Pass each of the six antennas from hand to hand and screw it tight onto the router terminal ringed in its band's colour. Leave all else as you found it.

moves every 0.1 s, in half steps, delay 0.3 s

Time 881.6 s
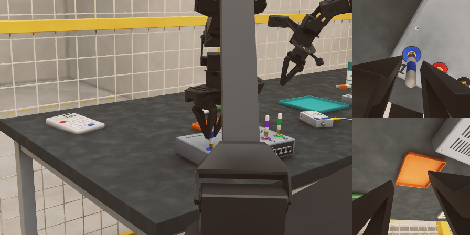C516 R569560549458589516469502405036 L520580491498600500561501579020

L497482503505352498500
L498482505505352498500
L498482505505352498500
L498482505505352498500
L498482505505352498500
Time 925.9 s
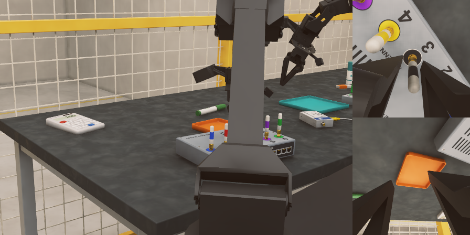C516 R569560549458589516469502405036 L538581501499600502493501400020

L500474509507352497500
L500474509507360497500
L500474509507402497500
hold
hold
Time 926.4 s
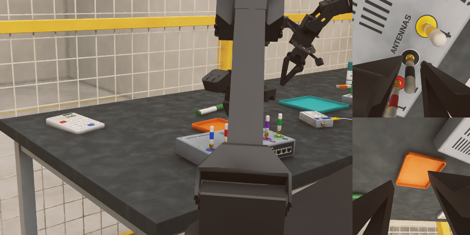C516 R569560549458589516469502405036 L538580501499600501585502447020

L500476509506496499500
hold
hold
L497476503504548500481
L494476501501598502500
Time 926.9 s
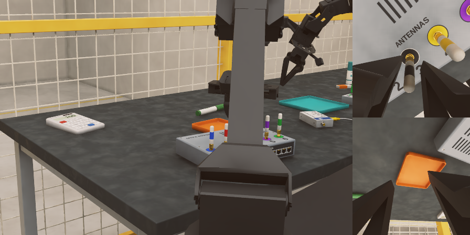C516 R569560549458589516469502405036 L538580501499600501591502458020

L496476500501636502500
L496476500501644502500
L494476501501646502500
L495476502501646502500
L493478503501646502500
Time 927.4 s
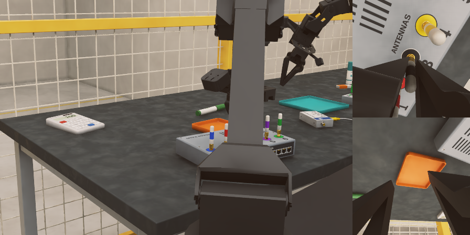C516 R569560549458589516469502405036 L538580501499600501534501406008

L493478503503644501500
L494476505503644501500
L492476506503646501500
L494476507503646501500
L494476507503646501500
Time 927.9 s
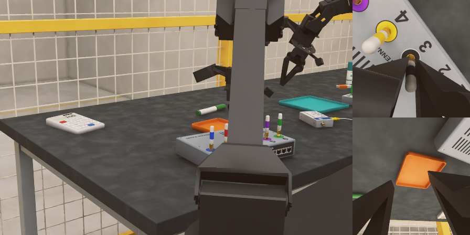C516 R569560549458589516469502405036 L538580500499600500431499427008

L495476509504646500500
L497476508504646500500
L497476508504646500500
L497476508504646500500
L499476507504646500500
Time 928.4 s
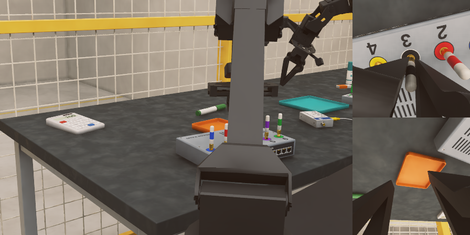C516 R569560549458589516469502405036 L537580500499600499402499518008

L501476506504646500500
L501476506504646500500
L501476506503648501500
L502476505503648501500
L502476505503648501500
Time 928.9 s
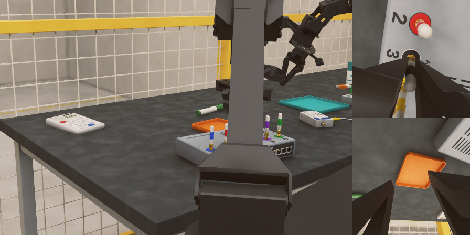C516 R569560549458589516469502405036 L537580501498600500472500596008

L502476505503646501500
L502476505503630501511
L502476505504548500500
L502476505504454498500
L502478505505384498500
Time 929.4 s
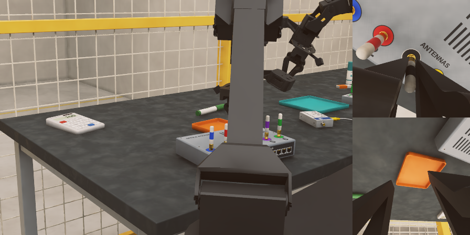C516 R569560549458589516469502405036 L537580501498600500572501569016

L502478505507360497500
L501480506507354497500
L501480506507354497500
L501478506507352497500
L501478506507352497500
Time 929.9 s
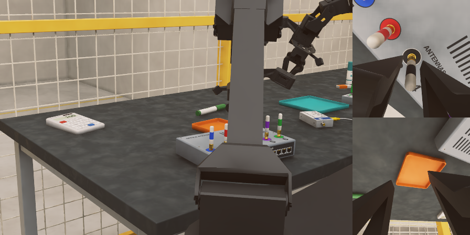C516 R569560549458589516469502405036 L537580501499600500503500600019

L501478506507352497500
L500478504507354497500
L502478504507354497500
L502476505507354497500
L502474505507352497500
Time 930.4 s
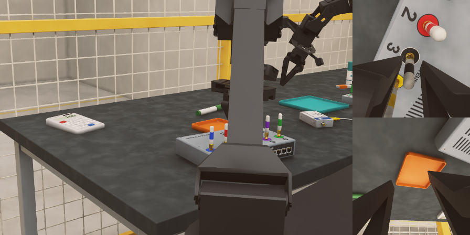C516 R569560549458589516469502405036 L537580501499600500417499556019

L502474505507352497500
L502472505507352497500
L502472505507354497500
L501472506507354497500
L501472506507354497500
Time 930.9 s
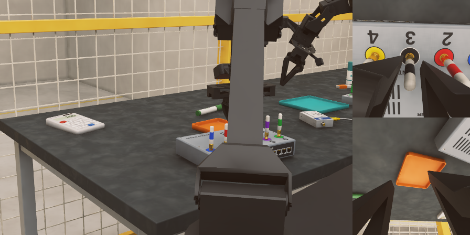C516 R569560549458589516469502405036 L537581500499600500419499442019

L501472506508352498500
L501472506508352498500
L501472506508352498500
L502472508507354497500
L503472507507354497500
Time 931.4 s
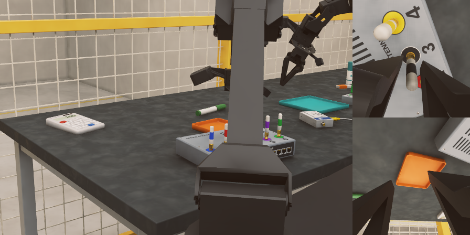C516 R569560549458589516469502405036 L537581500498600500505500400019

L503472507507362497500
L502472508508402498500
L502472508506450499500
L502472508506484499500
hold
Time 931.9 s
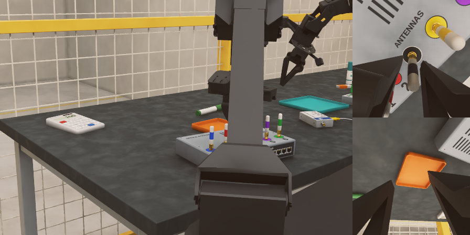C516 R569560549458589516469502405036 L537581500498600500590501456019

L502474510506502499481
L502474510506524499500
L504474509506550499500
L503474512506568499500
L503474512508578498500
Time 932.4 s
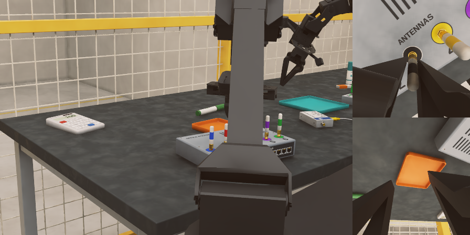C516 R569560549458589516469502405036 L537581500498600499590501456008

L503474512506598499500
L503474512506622499500
L505474511506640499500
L505474511506646499500
L505474511504646500500
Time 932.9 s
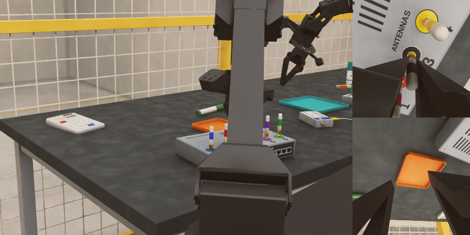C516 R569560549458589516469502405036 L537581500498600500544501410008

L504474509504646500500
L504474509504648500500
L504474509504648500500
L504474509505648502500
L504474509505646502500
